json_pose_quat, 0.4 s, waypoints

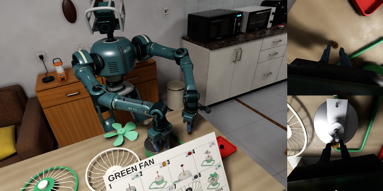R 620 -114 93, 0 0 -100, -2 100 0, 28. L 585 124 46, 0 0 -100, 42 -91 0, 29. Base. Camera 1110 -497 759, -72 46 -52, 58 81 -9
{"right": {"position": [0.620, -0.114, 0.093], "rotation": [0.000, -0.012, 1.000, 0.002], "gripper": 0.028}, "left": {"position": [0.585, 0.124, 0.046], "rotation": [0.002, -0.976, -0.217, 0.002], "gripper": 0.029}, "base": [0.000, 0.000, 0.000]}

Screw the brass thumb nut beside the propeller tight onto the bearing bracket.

{"right": {"rotation": [0.000, 0.287, 0.958, 0.001], "gripper": 0.000}}
